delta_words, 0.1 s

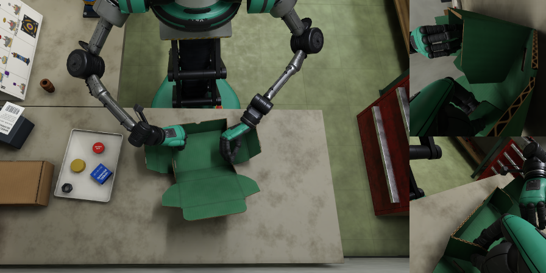R -77 1061 362, 1 100 -1, 93 -1 36, 0, tips 13 44 122, 21 54 126, 6 57 127, -11 44 120, -28 49 110. L 126 1048 292, 3 53 -85, 100 0 3, 0, tips 13 -42 123, 21 -54 126, 4 -54 126, -13 -47 122, -27 -49 109. Base. Camera 1111, 3 94 34, 100 -3 0

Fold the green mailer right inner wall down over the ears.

R left 2 down 6 near 1 ccw 1t507528485i498479490m499484491r500500500l500500500 L right 1 down 7 away 6 tipaway 1 ccw 2t506470484i498519491m501514492r500500500l500500500 B500500500
